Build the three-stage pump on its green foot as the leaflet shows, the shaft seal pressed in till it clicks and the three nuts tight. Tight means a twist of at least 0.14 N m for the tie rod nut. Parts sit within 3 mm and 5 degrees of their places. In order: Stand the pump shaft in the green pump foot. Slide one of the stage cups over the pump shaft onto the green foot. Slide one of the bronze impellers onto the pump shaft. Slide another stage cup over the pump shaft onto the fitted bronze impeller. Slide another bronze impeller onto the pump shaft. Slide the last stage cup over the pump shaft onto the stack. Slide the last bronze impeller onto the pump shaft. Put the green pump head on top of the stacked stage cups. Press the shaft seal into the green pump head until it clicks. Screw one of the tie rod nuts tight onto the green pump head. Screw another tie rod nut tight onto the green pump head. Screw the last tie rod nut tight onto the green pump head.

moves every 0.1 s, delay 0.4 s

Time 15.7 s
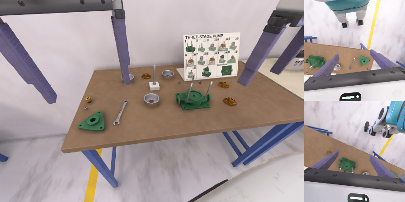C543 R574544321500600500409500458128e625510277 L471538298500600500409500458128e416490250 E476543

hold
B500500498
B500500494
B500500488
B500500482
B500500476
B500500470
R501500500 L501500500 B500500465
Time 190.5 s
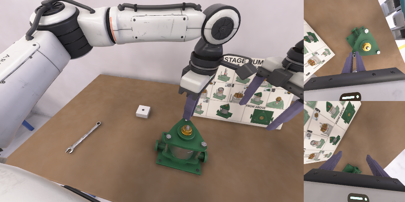C543 R588578316500600500522500402100e613508245 L531581316500600500437500423012e456517318 E521543

hold
hold
L500501500500524500500
L500501500500549500500
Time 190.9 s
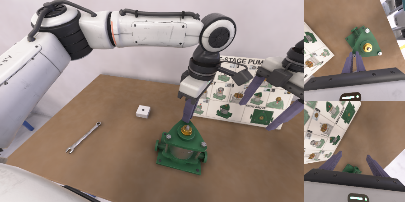C543 R588578316500600500522500402100e613508245 L531584317500600500437500423012e456517319 E521543

L500501500500557500500e500507502
L501501500500558500500
L501501500500558500500
L501501500499558500500e500506501
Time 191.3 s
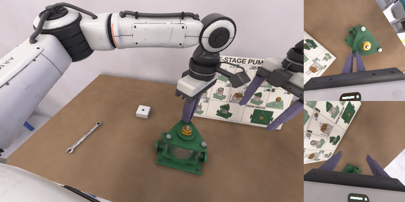C543 R588578316500600500522500402100e613508245 L531584316500600500413500450012e456519319 E521543

L501501500500558500500
L501501500500558500500
L502501500500558500500e501506501
L502501500500558500500
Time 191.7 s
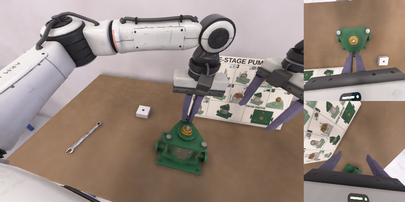C543 R588579316500600500522500402100e613508245 L531584316500600500407500536012e457522320 E521543

L502501500500558500500
L502501500500558500500e502503500
L502501499499558500500
L502501499500558499500
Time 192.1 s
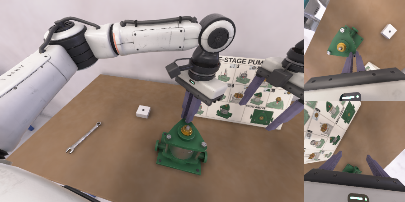C543 R588578316500600500522500402100e613508245 L531584317499600500470500595012e457525320 E521543

L502501499500558499500
L502501499499558500500e502502500
L502501499499558500500
L502500498500558499500
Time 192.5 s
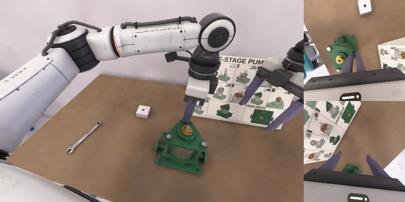C543 R588578316500600500522500402100e613508245 L531584317500600501555500583012e457527320 E521543

L502500498500558499500
L501500498499558500500e501501500
L501500498499558500500
L501500498500559500500
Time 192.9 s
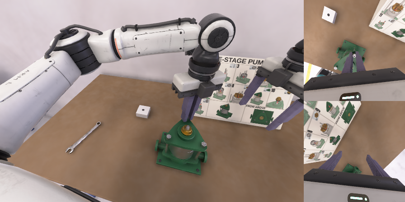C543 R588578316500600500522500402100e613508245 L531584317500600501600500509012e457528321 E521543

L501500498499559500500
L500500498499554500515e501501500
L500500499500535500510
L500500499500514500500
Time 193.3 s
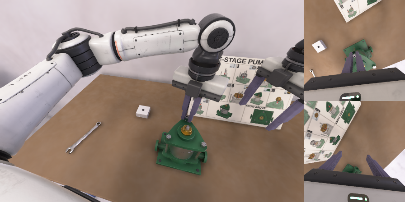C543 R588578316500600500522500402100e613508245 L531584317500600501569500428012e457530321 E521543

L500500499499504500500
hold
hold
hold
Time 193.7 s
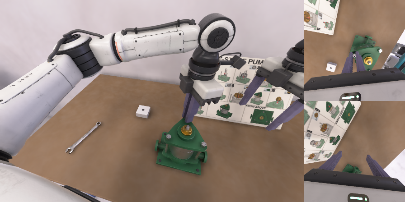C543 R588578316499600500522500402100e613508245 L531584317500600500522500402012e457530321 E521543

hold
L500500500501476500500
L500500500501452500500
L500500500500444500500
L500500500500444500500e498496500
L500500500500444500500
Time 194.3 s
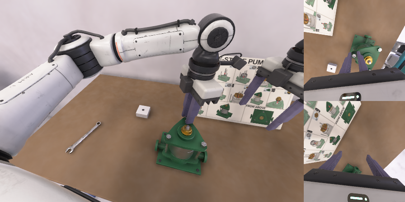C543 R588578316500600500522500402100e613508245 L531584316500600500526500403022e457530321 E521543

L500500500500444500500
L500501500499444500500e500495499
L500500500500444500500
L500499501500443500500
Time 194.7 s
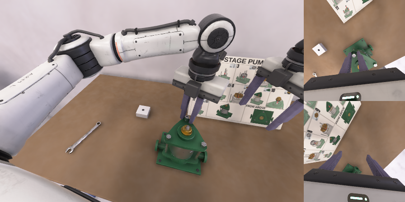C543 R588579316500600500522500402100e613508245 L531584316500600501590500456022e457530321 E521543

L500499500500444500500
L500500500500444500500e499496500
L500500499500444500500
L500500500500444500500
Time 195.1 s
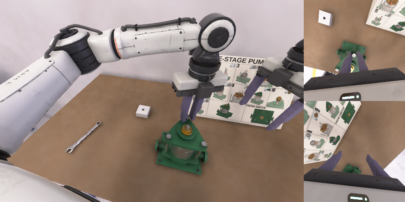C543 R588578316499600500522500402100e612508245 L531583316500600500592500540022e457527320 E521543

L500501500499444500500e500494499
L500500500499444500500
L500499500500444500500
L500500500500444500500
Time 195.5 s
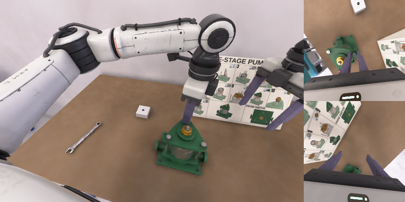C543 R588579316500600500522500402100e613508245 L531584316500600500529500596022e457527321 E521543

L500500500500444500500e499494499
L500500500500444500500
L500500500500444500500e498494499
L500500500499444500500
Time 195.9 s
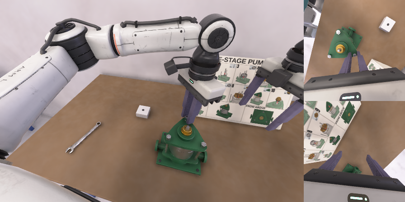C543 R588578316499600500522500402100e613508245 L531584316500600500446500584022e457524320 E521543

L500500500500444500500e499492498
L500500500500444500500
L500500500500447500478
L500500500500466500500
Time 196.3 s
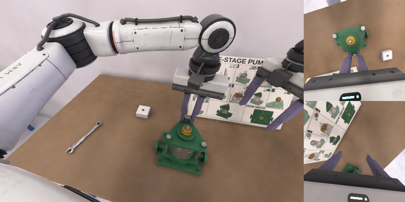C543 R588578316500600500522500402100e613508245 L531584316500600500401500513022e456522320 E521543

L500500500500486500500
hold
hold
hold
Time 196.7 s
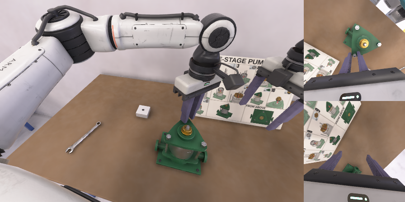C543 R588578316499600500522500402100e613508245 L531584317500600500422500438022e456519319 E521543

hold
L500500500500524500500e500499500
L500500500500548500500
L500500500500556500500
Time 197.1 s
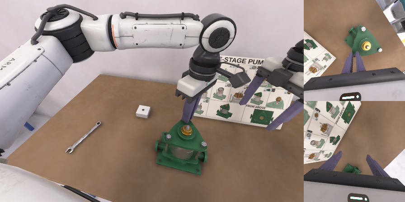C543 R588578316500600500522500402100e613508245 L531584316500600500426500433012e456519319 E521543

L501500500500557500500
L501500501499557500500e501505501
L501500501499556500500
L501500501500556500500
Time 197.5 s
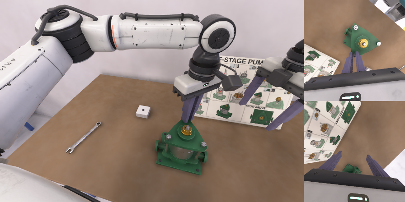C543 R588578316500600500522500402100e613508245 L531584316500600500403500474012e456521319 E521543

L502500500500557499500
L502500500500557499500e501505501
L502500500500557499500
L502500500500557499500
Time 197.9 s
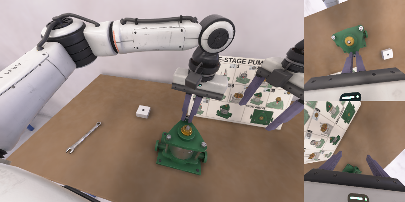C543 R588578316500600500522500402100e613508245 L531584316499600500418500558012e457524320 E521543

L502500500500556499500e501502500
L502500499500556499500
L502500499500557500500
L502500499500557500500
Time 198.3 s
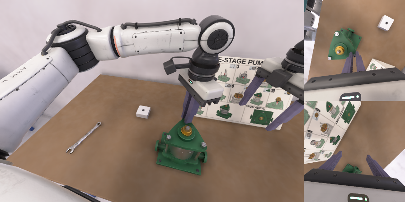C543 R588579316500600500522500402100e613508245 L531585317499600500492500600012e457527321 E521543

L502500499499557499500e501501500
L502500498499557500500
L502500498500557500500
L501500498499557499500
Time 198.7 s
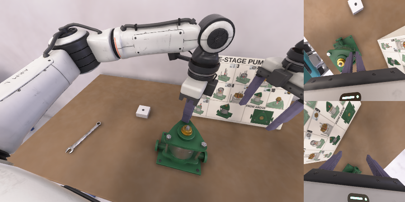C543 R588578316500600500522500402100e613508245 L531584317499600501571500570012e457528321 E521543

L501500498499557500500e500502500
L501500498500557500500
L501500498499557500500
L500500498499556500500
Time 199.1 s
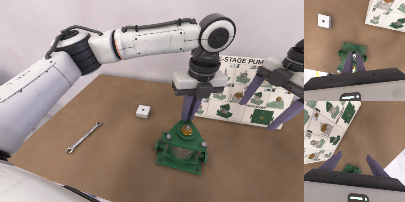C543 R588578316500600500522500402100e613508245 L531584317500600501600500490012e457529321 E521543

L500500498500553500515e501500500
L500500499500535500510
L500500499499514500500
L500500499499504500500
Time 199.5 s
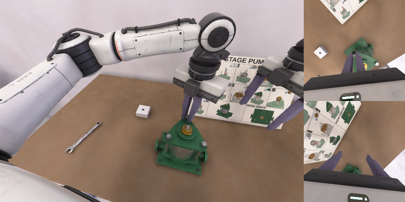C543 R588578316500600500522500402100e612508245 L531583317500600500556500417012e458530321 E521543

hold
hold
hold
hold
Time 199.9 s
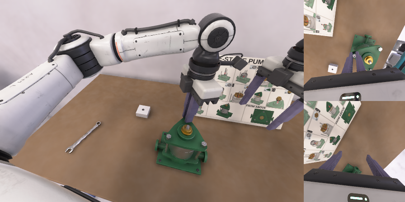C543 R588578316500600500522500402100e612508245 L531584317500600500516500401016e458530321 E521543

hold
L500500500500476500500
L500500500500452500500
L500500500500444500500e499496500
L500500500500444500500
L500500500500444500500
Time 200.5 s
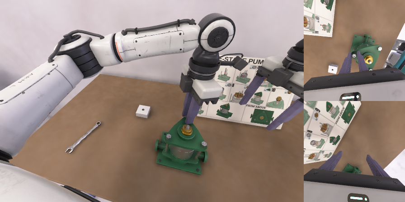C543 R588578316500600500522500402100e612508245 L531584316500600500521500402022e458530321 E521543

L500500500500444501500
L500500500500444501500e501493499
L500500500500444500500
L500500500500444500500
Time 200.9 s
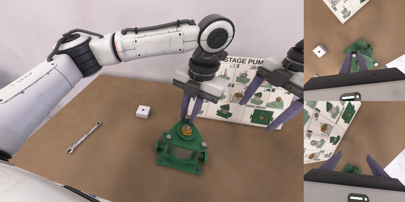C543 R588578316500600500522500402100e613508245 L531584316501600500587500451022e457530321 E521543

L499500500500444500500
L500500500500443500500e500494499
L500500500500443500500
L500500500500444500500
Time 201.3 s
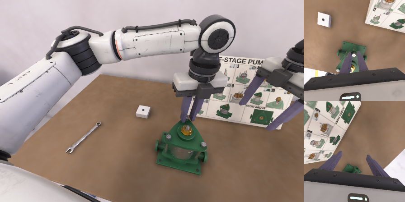C543 R588578316500600500522500402100e613508245 L531584316500600500594500535022e457528321 E521543

L500500500500444500500
L500500500500444500500e501493499
L500499500500444500500
L500500500499444500500
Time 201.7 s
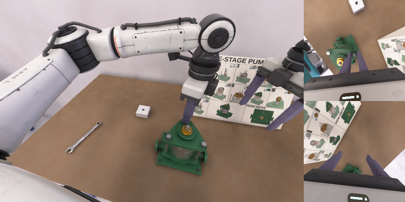C543 R588578316499600500522500402100e612508245 L531584316500600500533500594022e457526320 E521543

L500500500499444500500
L500500500500444500500e499493499
L500500500500444500500
L500500500500444500500
